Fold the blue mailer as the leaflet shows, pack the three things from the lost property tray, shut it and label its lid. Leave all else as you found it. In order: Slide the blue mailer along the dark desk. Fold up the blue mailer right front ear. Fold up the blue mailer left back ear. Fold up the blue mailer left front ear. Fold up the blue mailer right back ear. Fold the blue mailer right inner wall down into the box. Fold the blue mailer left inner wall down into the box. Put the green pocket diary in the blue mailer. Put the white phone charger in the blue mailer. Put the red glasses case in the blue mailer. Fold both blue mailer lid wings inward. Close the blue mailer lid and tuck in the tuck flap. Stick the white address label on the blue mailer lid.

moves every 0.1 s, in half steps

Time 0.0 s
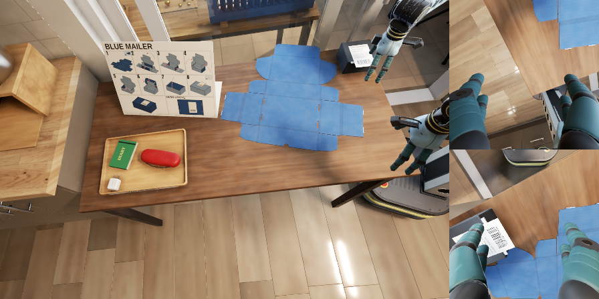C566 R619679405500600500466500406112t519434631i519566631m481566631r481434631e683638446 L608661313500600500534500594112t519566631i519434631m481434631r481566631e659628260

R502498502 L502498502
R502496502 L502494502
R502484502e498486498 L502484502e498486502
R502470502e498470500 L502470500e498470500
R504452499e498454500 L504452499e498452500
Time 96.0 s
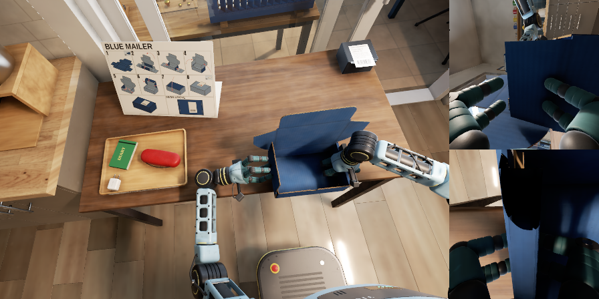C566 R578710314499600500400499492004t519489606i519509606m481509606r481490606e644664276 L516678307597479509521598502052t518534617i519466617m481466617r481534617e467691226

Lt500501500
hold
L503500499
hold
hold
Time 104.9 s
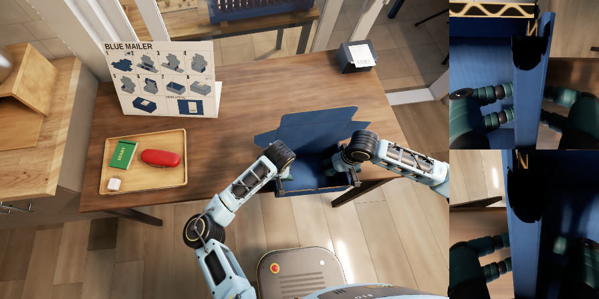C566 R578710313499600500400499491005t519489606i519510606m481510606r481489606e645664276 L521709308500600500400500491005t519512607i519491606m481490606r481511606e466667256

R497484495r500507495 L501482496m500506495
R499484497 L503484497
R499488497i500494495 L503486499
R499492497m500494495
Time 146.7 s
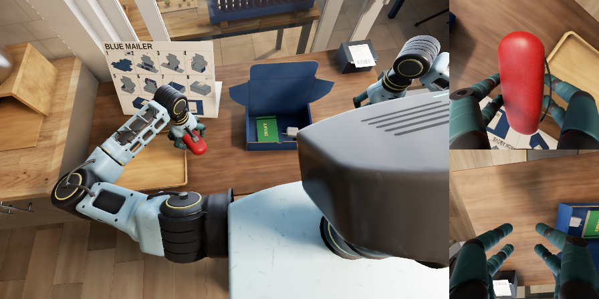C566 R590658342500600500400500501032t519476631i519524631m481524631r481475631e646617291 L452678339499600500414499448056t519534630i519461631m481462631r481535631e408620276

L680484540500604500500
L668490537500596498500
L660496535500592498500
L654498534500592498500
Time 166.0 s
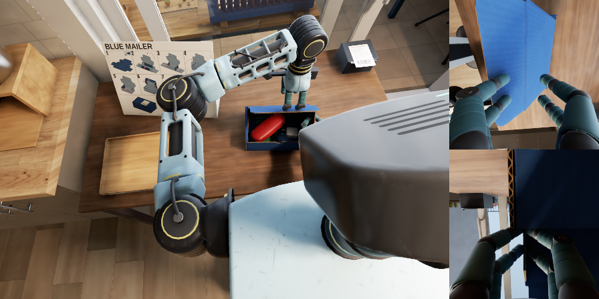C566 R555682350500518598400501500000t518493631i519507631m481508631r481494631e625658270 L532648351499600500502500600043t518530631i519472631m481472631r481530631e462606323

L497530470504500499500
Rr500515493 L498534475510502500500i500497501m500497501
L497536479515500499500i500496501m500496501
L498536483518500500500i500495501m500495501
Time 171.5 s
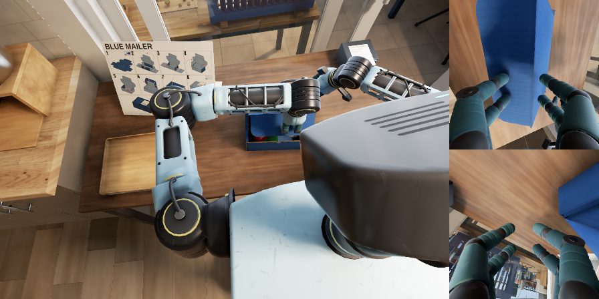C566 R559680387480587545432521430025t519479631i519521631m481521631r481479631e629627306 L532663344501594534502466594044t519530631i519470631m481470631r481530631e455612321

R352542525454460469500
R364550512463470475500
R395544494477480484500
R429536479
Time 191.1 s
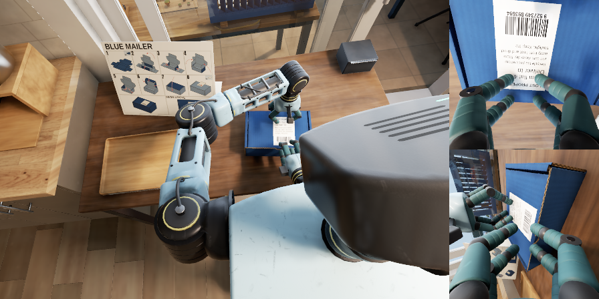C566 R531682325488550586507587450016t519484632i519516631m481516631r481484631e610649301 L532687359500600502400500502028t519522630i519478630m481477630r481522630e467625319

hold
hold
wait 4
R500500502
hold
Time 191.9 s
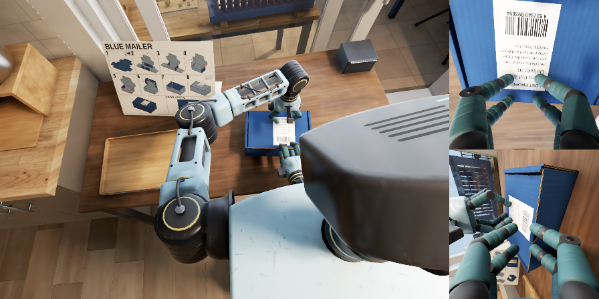C566 R531682324492550586505587450016t519484632i519516631m481516631r481484631e608651300 L532687360500600502400500502028t519522630i519478630m481477630r481522630e467625319

hold
hold
R502522484500510500500 L496510501
R503544470500520500500
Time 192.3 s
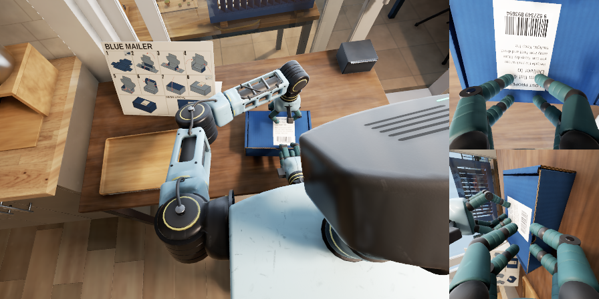C566 R532684323494550587503587450016t519484632i519516631m481516631r481484631e608651300 L532687360500600502400500502028t519522630i519478630m481477630r481522630e467625319

R504564458500526500500e465552447 L496508501
R503570460500526500500e472556428 L496506501
R504570482500518500500e487546431
R504562507
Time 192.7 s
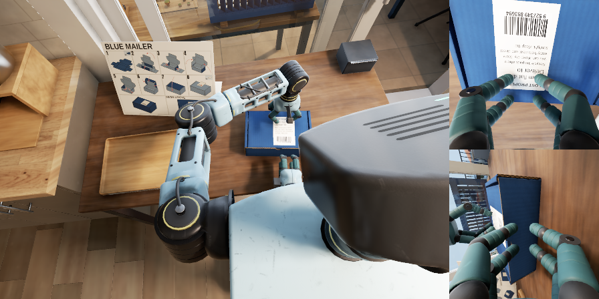C566 R533696318506550587496587451016t519484632i519516631m481516631r481484631e603660290 L532687360500600502400500502029t519522630i519477630m481476630r481522630e467625319

R504542526
R503524530498500500500 L499506498
R501508523 L501506488500506500500
L504506474500510500500
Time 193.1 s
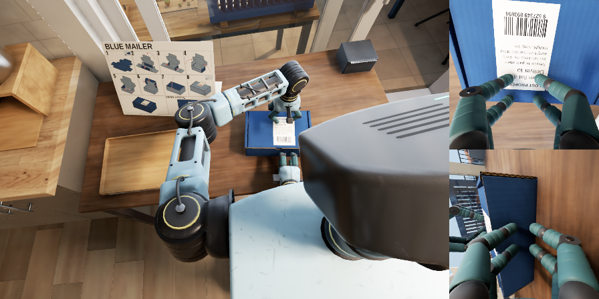C566 R533700323507550586496587450016t519484632i519516631m481516631r481484631e604661288 L532687359500600503400500503029t519522630i519477630m481476630r481523630e466625319

L505506460500510500500
L505506452500508500500
L501506451i500500501m500501501r500500501
Rt500498500 L500508447t500499501i500501501m500502500r500497500
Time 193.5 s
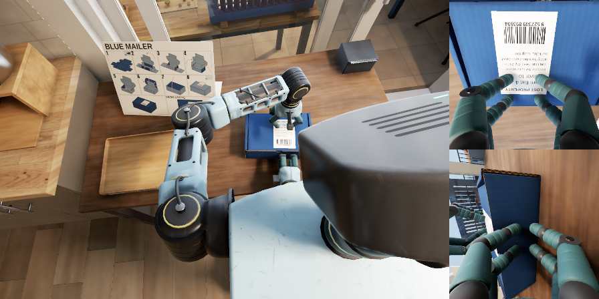C566 R533700322506550586496586450010t519490629i519516631m481516631r481490628e604661288 L533687354500600504400500507030t519524630i519477630m481477631r481524631e464626319

Rr500494503 L497508444t500499500i500502500m500503499
Rt500491503r500490504 L496510439i500501500m500502499
Rt500488505r500485506 L498510436t500499500i500499500m500501500r500495499
Rt500485506r500480508 L502512431m500499501r500493499
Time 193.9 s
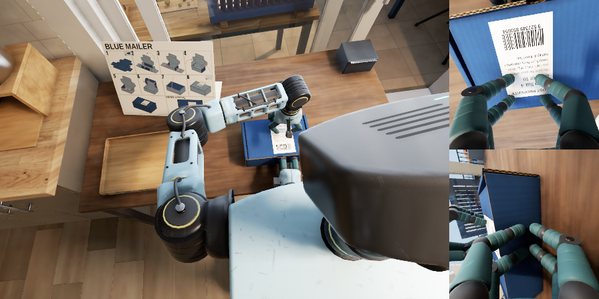C566 R533699319506551586496586449005t519494626i519516631m481516631r481500623e604661287 L532687348500600506400499510028t519523630i519479630m481478630r481536632e461627318

Rt500482507r500475511 L502514431t500499500i500501500m500501500r500487498
Rt500479508r500469513 L501516434t500496499i500505499m500506499r500478497
Rt499478507r500463514 L504516446t500493498i500511497m500511496r500465494
Rt499478507m500497500r500457515 Lt500491498i500512496m500513496r500456494
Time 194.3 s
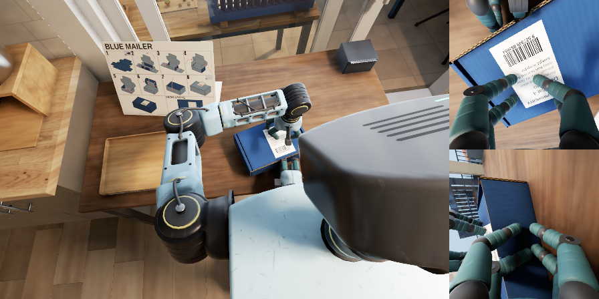C566 R534700319505552586497586449012t519488630i519516631m481519631r481505620e604661287 L530686342498600507401497513018t518519629i519485629m481485629r481557630e458628317

R498500500500500500500t499479505m500496500r500451515 L501500504500500500500t500494499
Rt499480504m500496499r500448514 L503498507m500505498
Rt499482503m500498499r500447511 Lt500498500i500503499m500503499r500448494
Rt499489502m500500499r500452506 Lt500499500i500501500m500501500r500459493
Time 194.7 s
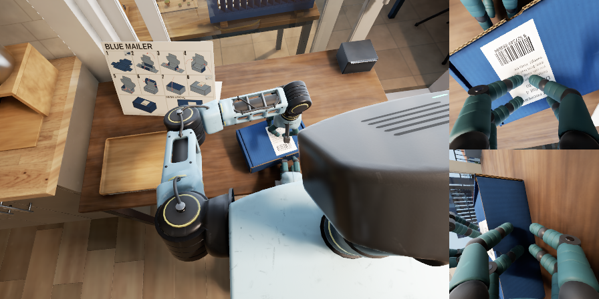C566 R534701317505553585498585447023t519476633i519516631m481515631r481492629e605661286 L530686345496600509401495515006t518514628i519491626m481492626r481543632e459627318

Rt499492501m500501500r500453504 Lm500499500
Rt499495501r500453504 Lt500512503i500483505m500483505r500479498
R494492515t499497500r500452503 Lr500476498
Rt499498500r500451502 L505506487495494495500r500472497
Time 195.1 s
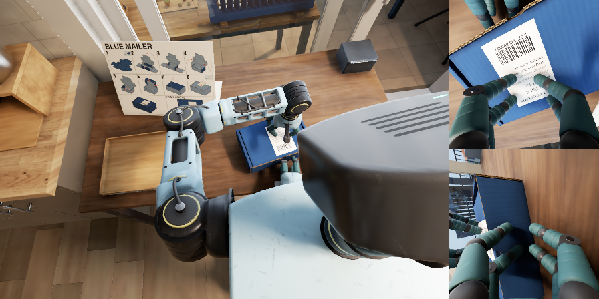C566 R534701317505553585498585447024t518475633i519516631m481516631r481491629e605661286 L530686345497600509401495514027t518523630i519479630m481479630r481545632e459627318

Rt499500499r500450502 L501506494r500467496
Rt499502499r500449502 L498508501r500463494
Rt500504499 L494508507r500461492
Rt500505498i500497499m500498499r500479504 L492506508i500499500r500462490
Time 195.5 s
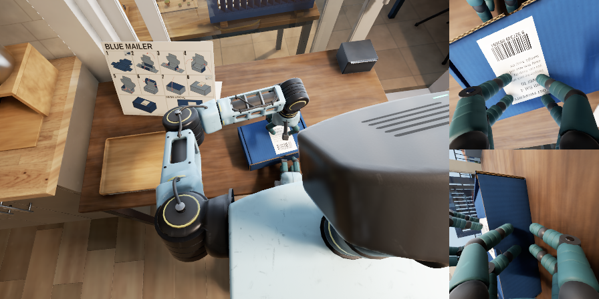C566 R534701317505553585499585447022t518478632i519516631m481516631r481487630e605661287 L529686347498600508401497514035t518525631i519474631m481475631r481534632e458627318

Rt501509497i500492497m500492498r500500501 L492502508r500464489
Rt501512496i500487495m500487495r500510497 L494496509r500467488
Rt501511496i500486494m500486494r500514495 L493484511r500484494
Rt500499501i500506502m500506502r500497501 L493474511i500501500r500512504
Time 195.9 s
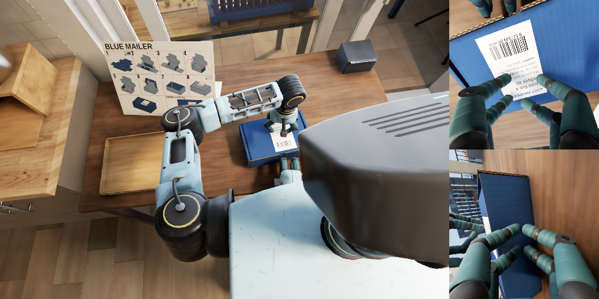C566 R534700319505552585497586448000t519490628i519504627m481506627r481493628e604661287 L528685349499600507401498512035t518525631i519474631m481475631r481504623e457626318

Ri500511504 Lr500521508
L498488501r500519507
hold
Rr500495502
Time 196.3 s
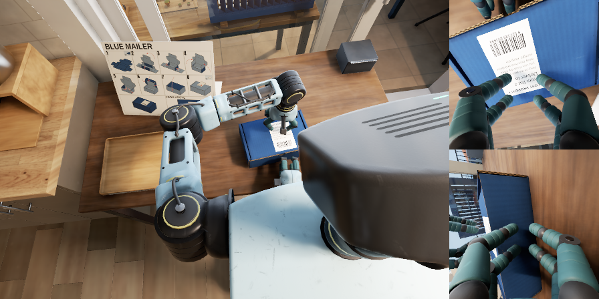C566 R534700319505552585497586448015t518484631i519515631m481515631r481487630e604661287 L527683350499600507401498512035t518525631i519475631m481475631r481523631e457625318

hold
Rr500495502 Lr500501500
Rr500495501
hold
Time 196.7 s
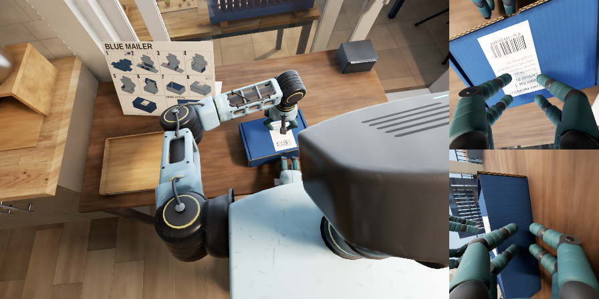C566 R533700319505552585497586448016t518484631i519516631m481516631r481484631e604661287 L527683350499600507401498512034t518525631i519475631m481475631r481525631e457625318

hold
Rr500496501
hold
R506498499502488500500r500497501 L503502497498486500500
R516496502504470501500 L506504493497466497500
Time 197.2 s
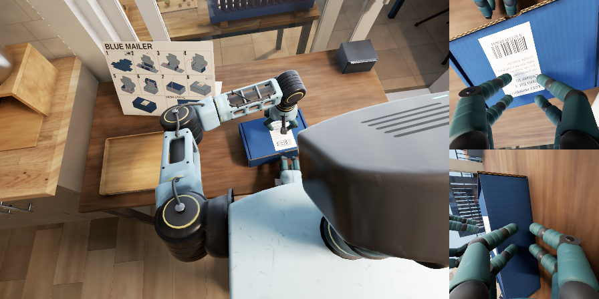C566 R534700319502551586499586449016t518484631i519516631m481516631r481482631e605661287 L527683350499600506400498508034t518525631i519475631m481475631r481525631e457625318

R524494503506458501500 L508506492495452497500
R525494506504458501500r500499500 L508508492495448497500
R516496510504470501500r500502499 L506512491497460497500
R505498513r500503499 L503516495499476498500
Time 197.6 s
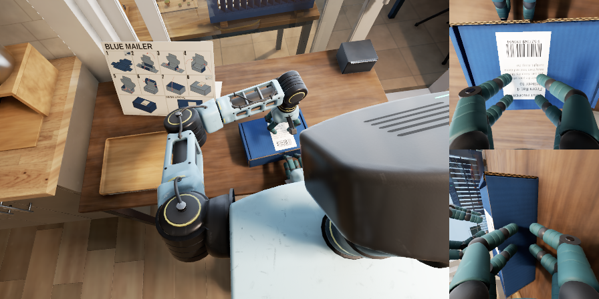C566 R537699321483549586509587452016t518484631i519516631m481516631r481482631e617654290 L529685348499600503402500481034t518525631i519475631m481475631r481525631e459628317

R499498512 L501518496
R498498508 L499520496
L501516488
L503510478500500500500
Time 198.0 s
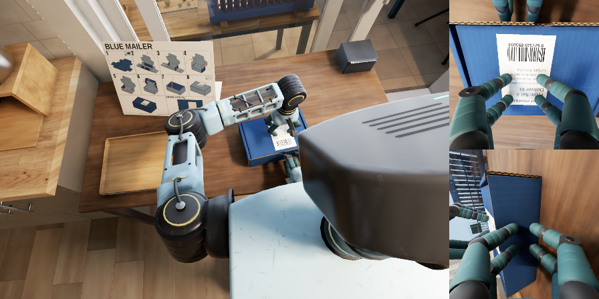C566 R537699322482549586510587452015t518484631i519516631m481516631r481485631e618653291 L529687348500600503402500479034t518525631i519475631m481475631r481525631e459629317

L505508468
Rr500499501 L507508461
Rt500499501 L508508457r500501500
L508510455
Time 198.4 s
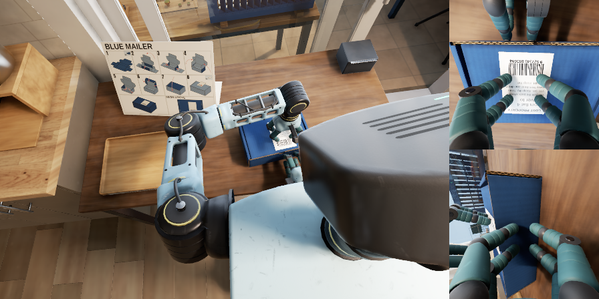C566 R537699322482548586510587452015t518485631i519516631m481516631r481485631e618653291 L530687342500600503402500479034t518525631i519475631m481475631r481525631e458631316

Rr500498501 L506510456
L506510458
L505508468
Rr500497501 L503508480i500500501
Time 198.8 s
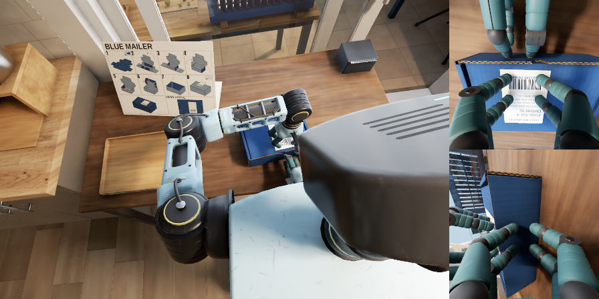C566 R537699322482548586510587453015t518484631i519516631m481516631r481485631e618653291 L532687336500600503402500479034t518525631i519475631m481475631r481525631e458632315

Lr500501501
hold
Rt501498500 Lt501501501
hold
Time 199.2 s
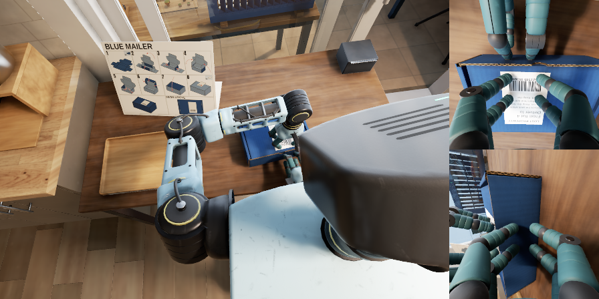C566 R537699322482549586510587452016t519484631i519516631m481516631r481485631e618653291 L532687336500600503402500479034t519525631i519475631m481475631r481525631e458632315

Rr500497501
Lm500499500
Rt500497501i500501500m500502500r500495501 Li500499500r500502500
R504500484498500500500t500484500i500513500m500513500r500481500 L497486497t500510500i500490500m500490500r500511500
R508498457496498499500t499477500i500517500m500517500r500474499 L495454497t500511500i500488500m500489500r500512500e493476511
R524492448t499477499r500474498 L476426497t500510500i500490500m500491500r500509500
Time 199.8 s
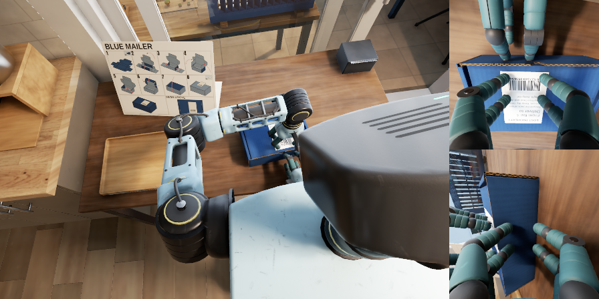C566 R537699320482549585510587452037t519471631i519524631m481524631r481472632e619653290 L531685336499600502402500479047t519532631i519469631m481469631r481532631e457631316

R546486459t500492500r500490499 L450418493500500500500t500502500i500497500m500497500r500502500
R566482480t500502500r500502500e562462490 L416428489t500499500i500501500m500501500
R581476498t500506500r500507501e576444491 L388438486498500500500t500498500
R583474507 L363446487r500499500
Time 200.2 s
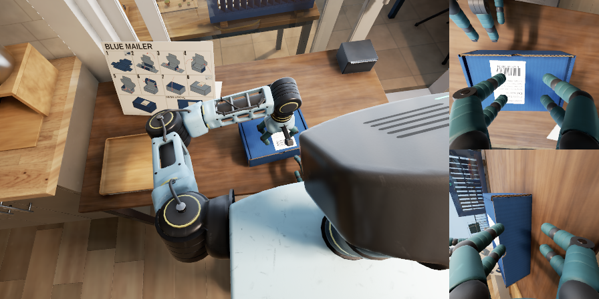C566 R547696315481550584511586451052t519465631i519533631m481533631r481464631e628648288 L520672334500600503402501479052t519534631i519466631m481466631r481534631e446625314

R580474510t500502500 L347452485496500501500
R557480509 L342456482
R532488503 L342460482
R512496501 L356464483
